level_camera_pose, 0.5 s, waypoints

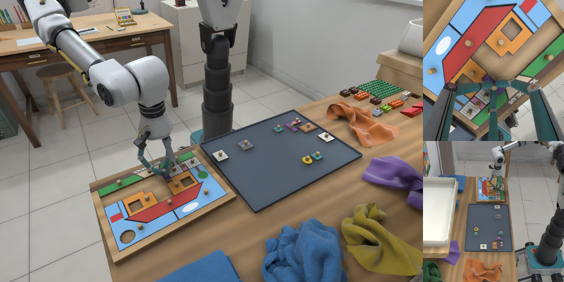R -142 523 498, 0 100 0, -71 0 70, 6, tips 0 -8 198, 9 5 198, -9 5 199. Base. Camera 1288, -1 64 77, 100 1 0
R465631375500600500429500570006t500500500i500500500m500500500 B500500500

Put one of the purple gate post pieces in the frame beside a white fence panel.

R465633375498600501428497570000t500511496i482492492m518491492
